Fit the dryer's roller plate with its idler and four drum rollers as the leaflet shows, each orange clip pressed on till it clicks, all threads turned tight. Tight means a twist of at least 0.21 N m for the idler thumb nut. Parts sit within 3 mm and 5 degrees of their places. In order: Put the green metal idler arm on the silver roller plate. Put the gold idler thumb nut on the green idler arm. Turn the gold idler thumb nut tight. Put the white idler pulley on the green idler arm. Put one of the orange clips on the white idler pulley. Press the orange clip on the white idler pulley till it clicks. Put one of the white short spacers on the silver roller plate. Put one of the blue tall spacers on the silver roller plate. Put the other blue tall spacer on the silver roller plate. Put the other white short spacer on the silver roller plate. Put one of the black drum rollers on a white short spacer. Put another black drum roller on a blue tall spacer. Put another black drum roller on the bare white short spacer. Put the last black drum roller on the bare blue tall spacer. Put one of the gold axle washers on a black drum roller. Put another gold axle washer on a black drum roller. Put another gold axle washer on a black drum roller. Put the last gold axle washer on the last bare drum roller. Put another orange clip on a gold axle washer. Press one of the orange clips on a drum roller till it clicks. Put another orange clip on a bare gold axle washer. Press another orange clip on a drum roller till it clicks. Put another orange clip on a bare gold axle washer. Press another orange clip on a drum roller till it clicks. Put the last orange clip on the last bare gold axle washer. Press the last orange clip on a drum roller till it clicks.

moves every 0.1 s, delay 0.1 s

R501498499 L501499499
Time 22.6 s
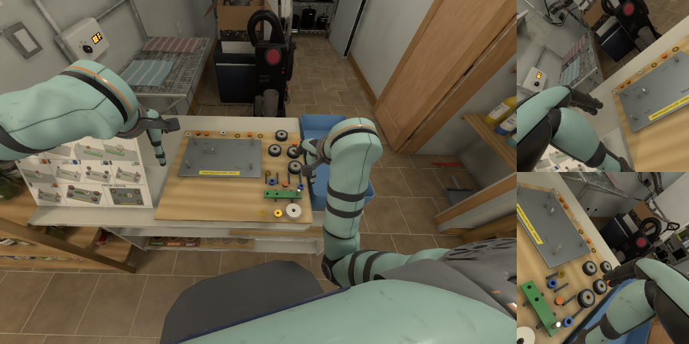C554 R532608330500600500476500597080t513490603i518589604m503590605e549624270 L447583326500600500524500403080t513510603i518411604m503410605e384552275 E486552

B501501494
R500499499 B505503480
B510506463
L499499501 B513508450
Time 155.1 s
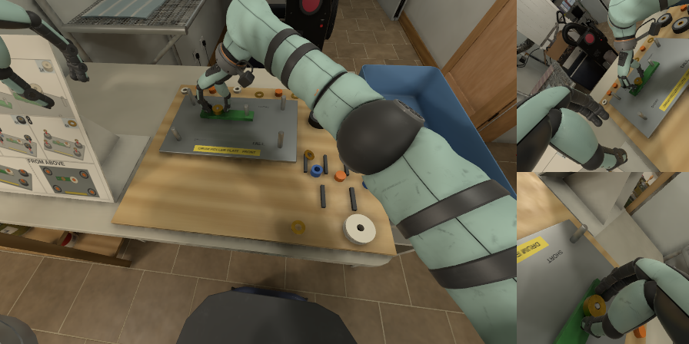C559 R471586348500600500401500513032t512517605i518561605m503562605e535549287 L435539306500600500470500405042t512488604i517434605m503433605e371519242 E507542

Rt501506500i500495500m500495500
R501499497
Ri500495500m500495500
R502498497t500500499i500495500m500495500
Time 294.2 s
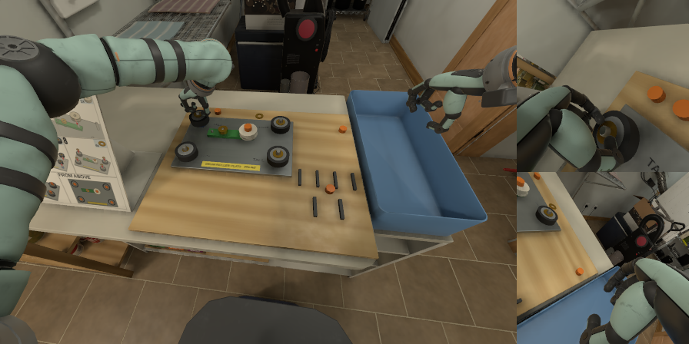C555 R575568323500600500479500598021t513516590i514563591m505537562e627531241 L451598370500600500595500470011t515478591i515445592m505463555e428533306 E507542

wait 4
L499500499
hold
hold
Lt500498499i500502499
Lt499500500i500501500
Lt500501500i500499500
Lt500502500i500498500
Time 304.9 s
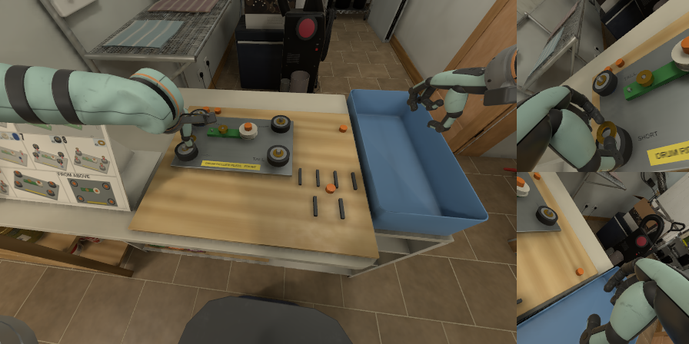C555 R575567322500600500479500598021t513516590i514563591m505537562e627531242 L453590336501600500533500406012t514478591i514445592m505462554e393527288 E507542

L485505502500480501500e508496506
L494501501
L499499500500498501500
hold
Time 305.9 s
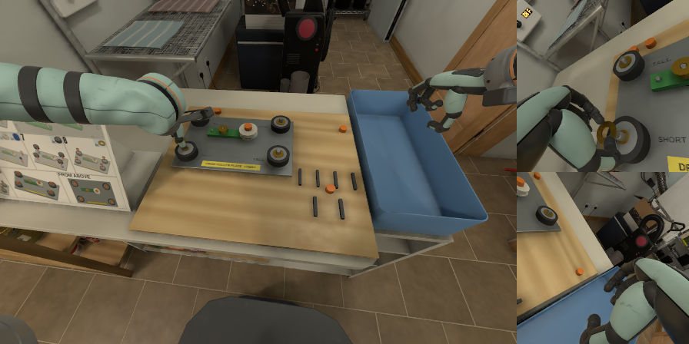C555 R575568322500600500479500598021t513516590i514563591m505537562e627531242 L447593337500600500553500415012t514478591i514445592m505462554e394527289 E507542

hold
hold
L500506499
L500512500
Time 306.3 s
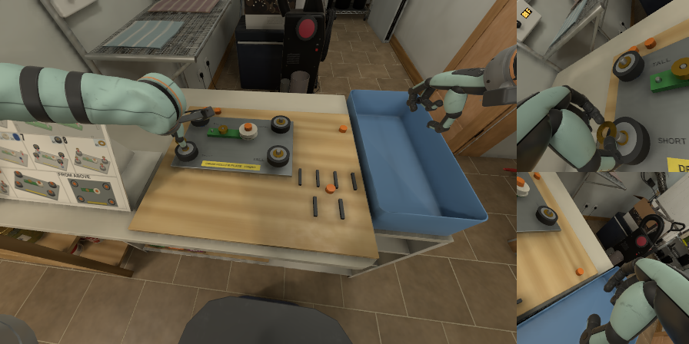C555 R575568322500600500479500598021t513516590i514563591m505537562e627531242 L448593337500600500553500415012t514478591i514445592m505462554e394527289 E507542

L500510500
L500506499
L500503499
L499502499
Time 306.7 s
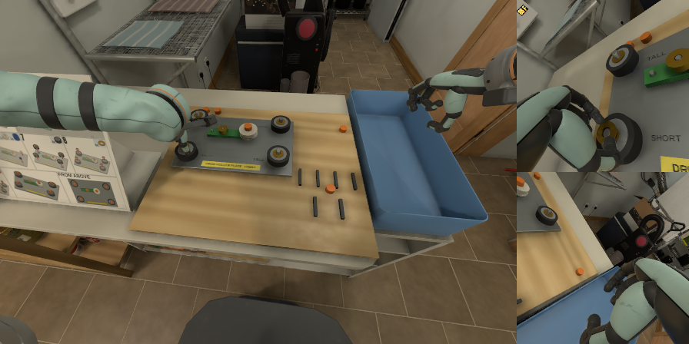C555 R575568322500600500479500598021t513516590i514563591m505537562e627531242 L448598337500600500553500415012t514478591i514445592m505462554e395529290 E507542

L499501498
hold
hold
hold
L500501499
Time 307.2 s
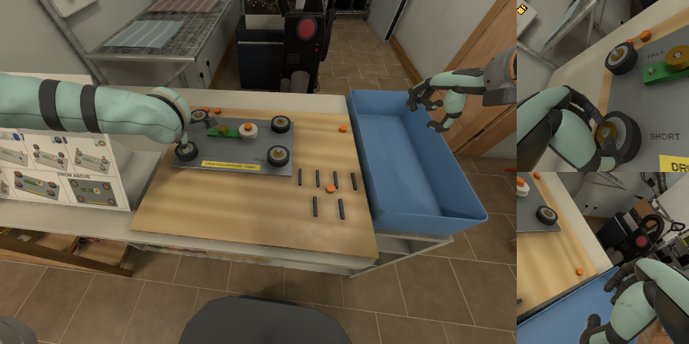C555 R575568322500600500479500598021t513516590i514563591m505537562e627531242 L448599337500600500553500415012t514478591i514445592m505462554e395530290 E507542

L500504499
L500504499
L500503499
hold
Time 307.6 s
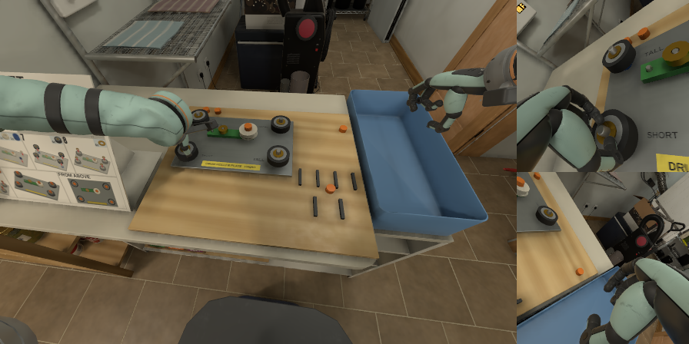C555 R575568322500600500479500598021t513516590i514563591m505537562e627531242 L448601337500600500553500415012t514478591i514445592m505462554e395530291 E507542

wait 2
Lt500498499
Lt500499500i500501500
L499499499t500501500i500499500
Lt500502500i500498500
Lt500503500i500497500
Lt500503500i500497500
Lt499506500i499493500m500500501
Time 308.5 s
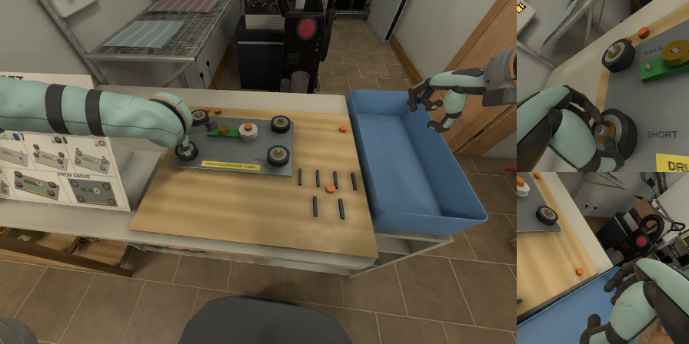C555 R575568323500600500479500598021t513516590i514563591m505537562e627531242 L448601337500600500553500415014t514480591i515443591m505462554e395531291 E507542

Lt499507500i499492500m500501504
Lt499506500i499492500m500501506
Li499495500m500501506
Lm500500504
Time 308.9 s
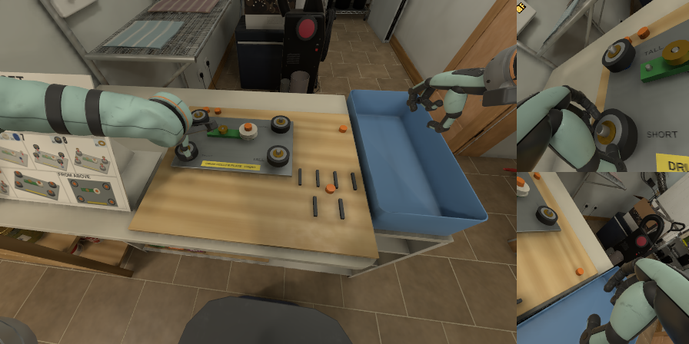C555 R575568323500600500479500598021t513516590i514563591m505537562e627531242 L448601337500600500553500415025t513487590i514435591m505463559e395531291 E507542

L500498499i499500500m500500503
L500496499t500497500i500504500m500500501
L500491499t500495499i500505499m500500497
L500485499m500500497
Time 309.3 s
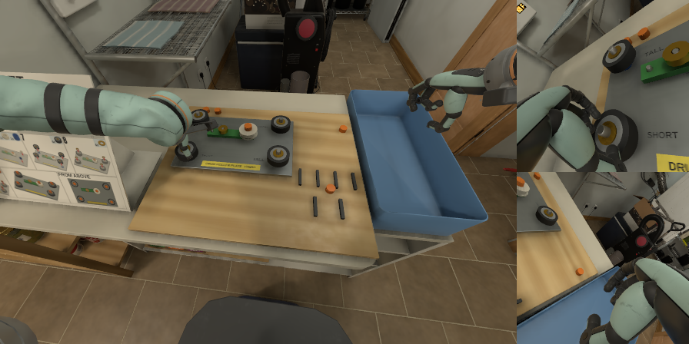C555 R575568322500600500479500598021t513516590i514563591m505537562e627531242 L448600337500600500553500415024t513486590i513436591m505464562e395530291 E507542

L500477499t500501500i500500501m500500501
L499472499t500500501i500502500m500500502
L499475499t501501501i500499501m500500503
L500481499i500499500
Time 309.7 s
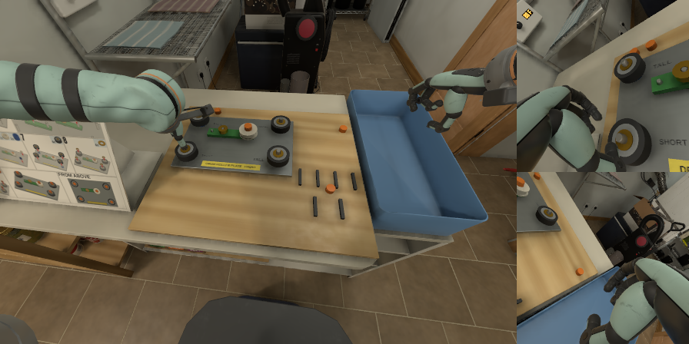C555 R575568322500600500479500598021t513516590i514563591m505537562e627531242 L448590337500600501553501415021t513484591i514439591m505464561e394526289 E507542

L500489500
hold
hold
hold
Li500499502
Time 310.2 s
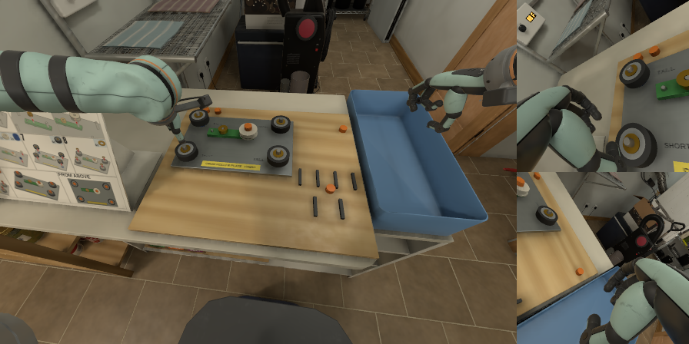C555 R575568322500600500479500598021t513516590i514563591m505537562e627531242 L448587338500600500553500415021t514484591i514437591m505464562e394524288 E507542

Lt500504506i500494508m499499508
Lt501513512i501483512m498490527
Lt501519513i503477510m498465540
Lt499520507i503483505m499454534
Lt498515502i504493502m500461517
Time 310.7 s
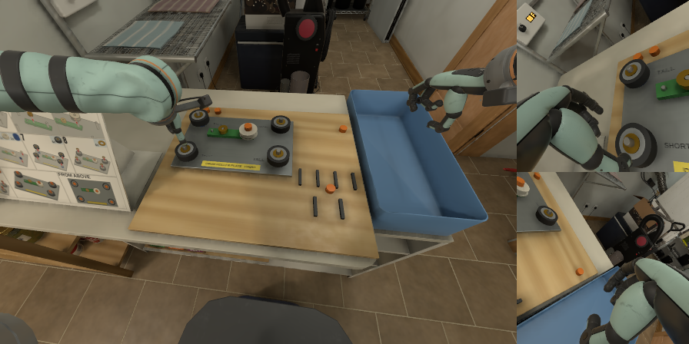C555 R575568322500600500479500598021t513516590i514563591m505537562e627531242 L448587338500600500553500415055t515499604i515416604m503447597e394524288 E507542

Lt498508499i502500501
Li501499500m500488499
Lm500492499
hold
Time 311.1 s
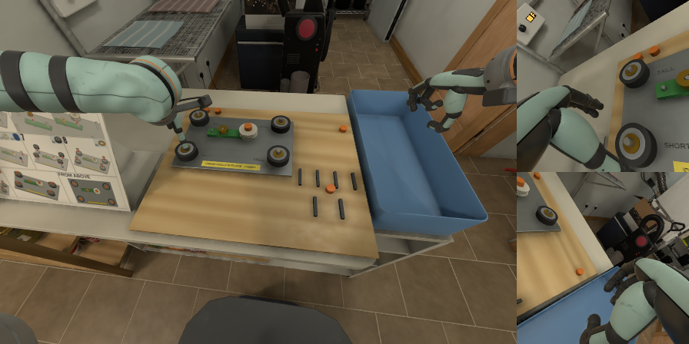C555 R575568322500600500479500598021t513516590i514563591m505537562e627531242 L448587338500600500553500415080t513510603i518412605m504414605e394524288 E507542

L500499505500498500500t500490501i500506501m500508500
L501499517500495500500t500485501i500512501m500513500
L502500530500493500500t500486500i500513500m500513500
L503502539500492500500t500489500i500510500m500512500
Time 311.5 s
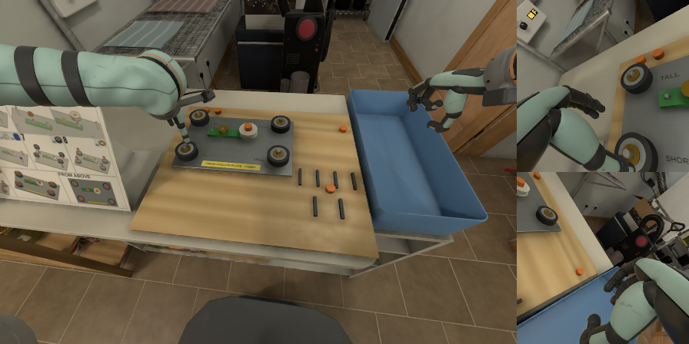C555 R575568323500600500479500598021t513516590i514563591m505537562e627531242 L448587343500600500558500418066t513499605i517421606m504421605e396525290 E507542

L504504544500492500500t500489500i500510500m500512500
L504504545501493500500t500493500i500505500m500505500
L503504545502493500500t500494500i500504500m500505500
L503506545502493500500i500504500m500503500
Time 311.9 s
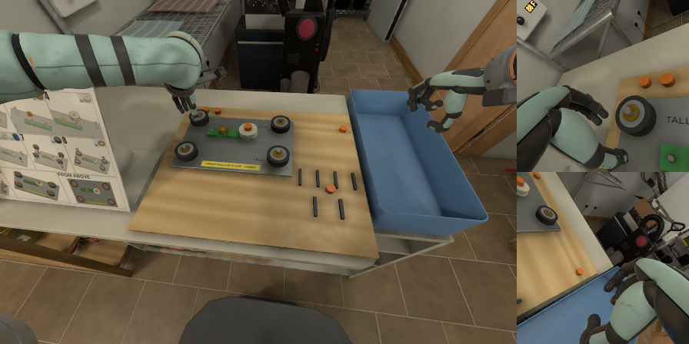C555 R575568322500600500479500598021t513516590i514563591m505537562e627531241 L450589363500600499567499426044t513489604i517431606m504432605e407529298 E507542

L503508545501493500500t500497500i500502500m500502500
L503510544501493500500t500499500i500502500m500502500
L503510538502493500500t500498500i500502500
L502509527502492500500t500501500
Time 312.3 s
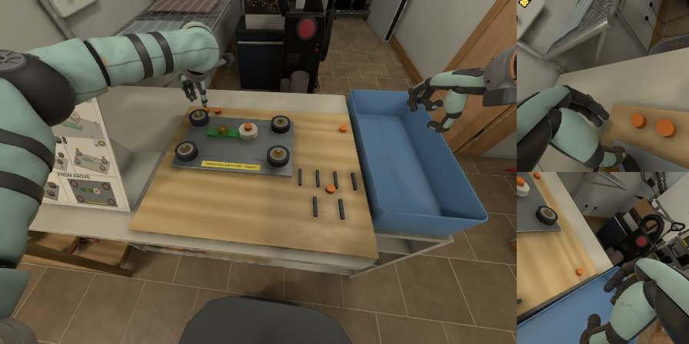C555 R575568322500600500479500598021t513516590i514563591m505537562e627531241 L452594383500600498575499434039t513486604i517434606m504434605e423537306 E507542

L501506514502494500500
L499502504t500501500
hold
hold
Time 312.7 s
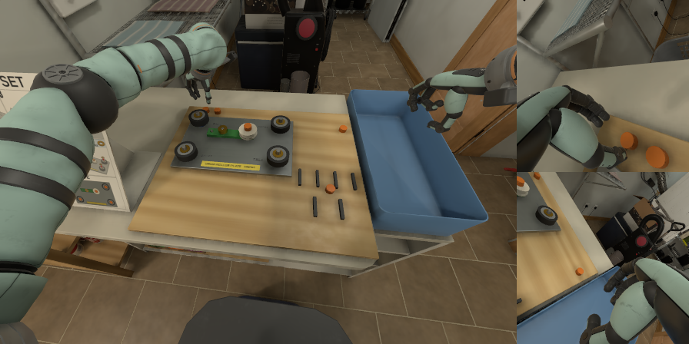C555 R575568322500600500479500598021t513516590i514563591m505537562e626531241 L452597389500600499579499439039t513486604i517435606m504435605e434543308 E507542

hold
hold
L500508498t500497500i500503500m500503500
L500518498t500495500i500506500m500505500
L500519499
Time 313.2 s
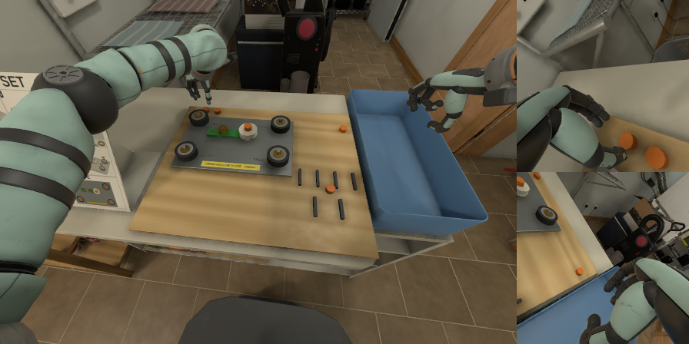C555 R575568322500600500479500598021t513516590i514563591m505537562e626531241 L452598389500600500579500439038t513486604i517436606m504436605e434543308 E507542

L499515499t500496500i500506500m500505500
L499510498t500496500i500506500m500505500
L499507497t500496500i500506500m500505500
Lt500496500i500506500m500505500
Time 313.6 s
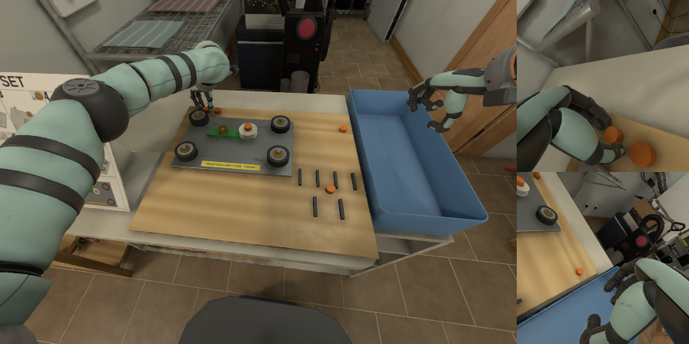C555 R575568322500600500479500598021t513516590i514563591m505537562e626531241 L452606389500600500579500439026t513481605i517443606m504442605e436548308 E507542

L499499498t500496500i500506500m500505500
Lt500495500i500506500m500505500
Lt499500500i500502499m500505500
Lm500505500
